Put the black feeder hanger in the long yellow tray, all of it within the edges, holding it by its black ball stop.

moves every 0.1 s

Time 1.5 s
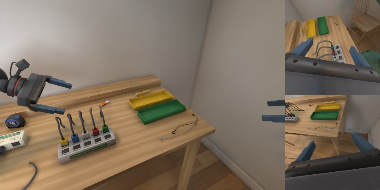C531 R620586361437550560568499573110e674639234 L436573360584547526513530405110e319604259

R500499499500500500460 L500499499
R495500504499501499460
R488502513496502497460
R480504522493503494460
R475506529492504493460e508478541
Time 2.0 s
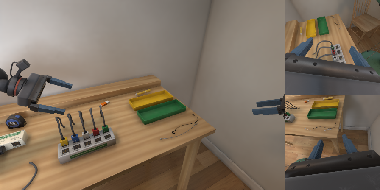C531 R613588369442558558571500571047e677634240 L436573360584547526513530405110e319604259

R472508531491504493473e501483550
R470509533490504492500e495486556
R469509533490505491500e489488560
R470510532490505492500
R471513532490505492500
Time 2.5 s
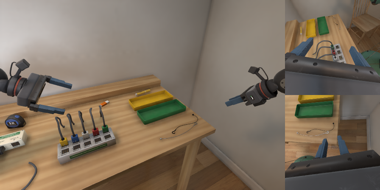C531 R597594387457576549576502565030e674626268 L436573360584547526513530405110e319604259

R470514532490504492500
R472517530490504492500
R473521530490505492500 L501498498
R476525527491505492500
R479528524491504492500e472502536
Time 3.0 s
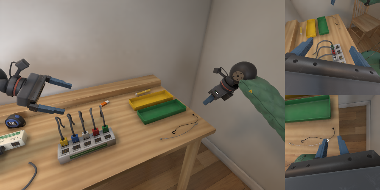C532 R583606403473589536582501558030e661623294 L436573360584547526513529405110e319604258

R485528518492504493500e475504527
R490527513493504494500
R496519507495502496500
hold
R501499499
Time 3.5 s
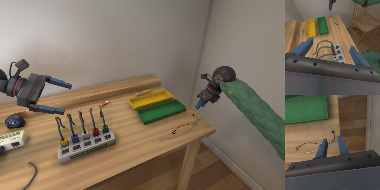C532 R579617408481594529584500555030e653624302 L436573359584547526513530405110e319604258

hold
hold
R500499499
hold
R501498498
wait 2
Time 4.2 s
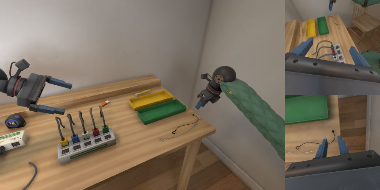C532 R579616408481594529584500555030e653625301 L436573360584547526513530405110e319604258

hold
R498509503
R496520507
R495526509
R495527509
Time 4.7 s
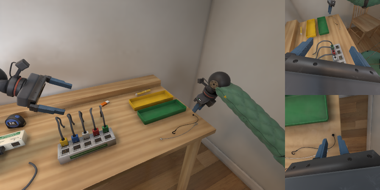C532 R577626411481594528584500555030e652627301 L436573360584547526513530405110e319604258

R496524507
R496520506
R497515504e492510501
R498511503
R500505501
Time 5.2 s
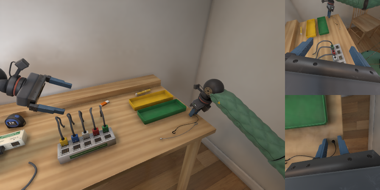C532 R575635414481594529584500555030e649631301 L436572359584547526513530405110e319604258

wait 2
R501500499500500500470
hold
R501497498
R500492498
R498482498
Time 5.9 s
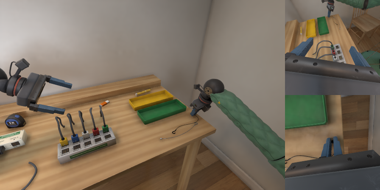C532 R575634414481594529584500555008e649631301 L436573360584547526513530405110e319604258

R497473497
R495465496
R493459495
R491453494e500476518
R491448493e506465519
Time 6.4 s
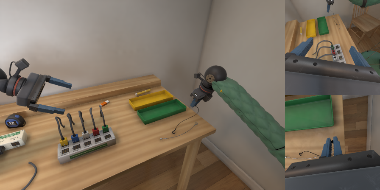C532 R571615412481594529584500555008e649622307 L436573359584547526513530405110e319604258

R493450494e511457518
R494455495e509461516
R496462496e507465513
R498470497e507471508
R500480498e503482506
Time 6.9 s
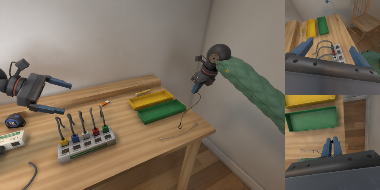C532 R568594410482594529584500555008e655602314 L436573359584547526513530405110e319604258

R500487499e499492505
R501493499
hold
R501499499
hold
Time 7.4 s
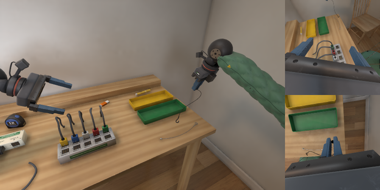C532 R568590410481594529584500555008e655599315 L436573359584547526513530405110e319604258

hold
hold
hold
hold
hold
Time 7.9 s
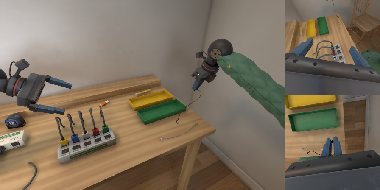C532 R568590410481594529584500555008e655600315 L436573359584547526513530405110e319604258

hold
hold
hold
hold
hold
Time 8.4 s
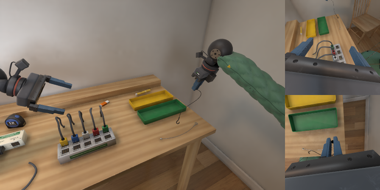C532 R568590410481594529584500555008e655600315 L436573359584547526513530405110e319604258

hold
hold
hold
hold
R498498502501501500500
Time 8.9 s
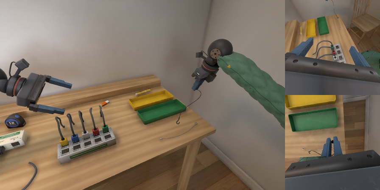C532 R568590410481594529584500555008e655600315 L436573359584547526513530405110e319604258

R495498506501502500500
R491498513500503500500
R487497520500504501500
R481496527501506501500
R476496532501507500500
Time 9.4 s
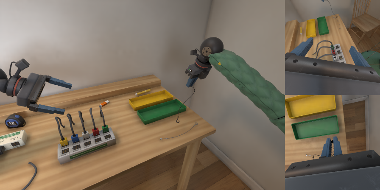C532 R562590419482594530587501549008e648598322 L436573359584547526513530405110e319604258

R472496537501508500500 L500498498
R470496540502508500500
R470496542502508500500
R471496542502509500500
R471498541502509501500
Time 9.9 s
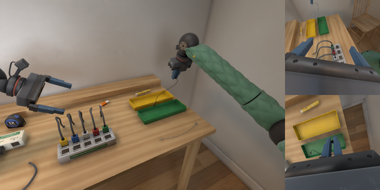C532 R546589441487593533594500535008e628592337 L436573359584547526513530405110e320604258

R472500539502508501500
R475506534501507500500e458495520
R480511527501506500500
R487519520501504500500
R493524513502503500500
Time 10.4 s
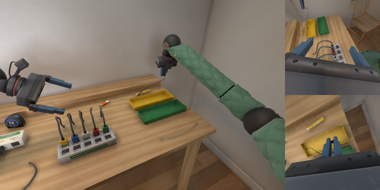C532 R533594458491593536597500524008e611590346 L436573359584547526513530405110e320604257

R498532507 L502498498
R502536503
R505538501
R506538500
R506537500e496522494
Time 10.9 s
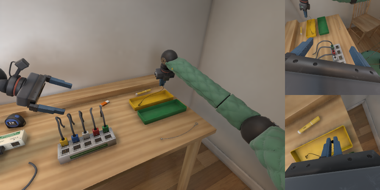C532 R534614460492593537597500523008e611599343 L436573359584547526513530405110e320604258

R506536500
R505531500
R504527500
R502520500
R502515499
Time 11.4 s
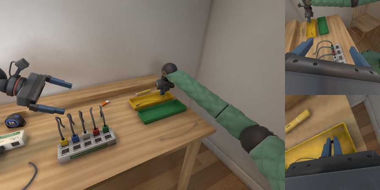C532 R536631461492593537597500523008e611607340 L436572359584547526513530405110e320604258

R501507499
R501502499
R501499499
hold
hold
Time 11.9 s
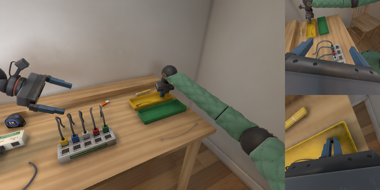C532 R536633461492593537597500523008e612608339 L436572359584547526513530405110e320604258

hold
hold
hold
R501497499
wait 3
R501499499500500500512
hold
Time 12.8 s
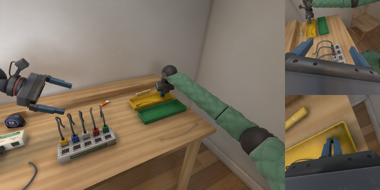C532 R536633461492593537597500523008e612608339 L436572359584547526513530405110e320604258

hold
hold
R500492499
R500482499
R501470498
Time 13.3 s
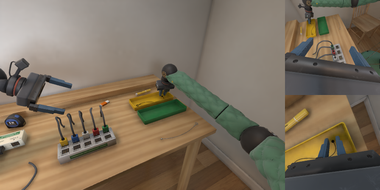C532 R536630461492593537597500523020e612607340 L436572359584547526513530405110e320604258

R501460496
R501454493
R502450489e498483507
R503453482
R504456475
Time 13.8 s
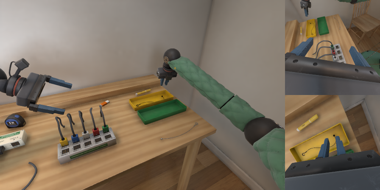C532 R536607457492592537597500523020e615598342 L436573359584547526513530405110e320604258

R504465473
R503476475
R503485482
R501493491 L500499499
hold
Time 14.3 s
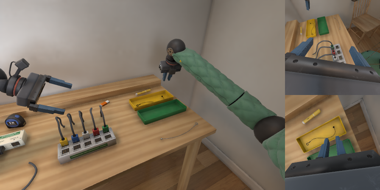C532 R538595446492592537597500523020e620595340 L436573359584547526513530405110e320604258

R501499499
hold
hold
hold
hold
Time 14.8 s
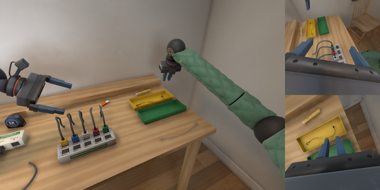C532 R538596446492593537597500523020e620595340 L436573359584547526513530405110e320604258

hold
hold
hold
hold
hold
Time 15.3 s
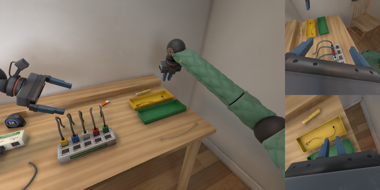C532 R538596446492593537597500523020e620595340 L436573359584547526513530405110e320604258

done
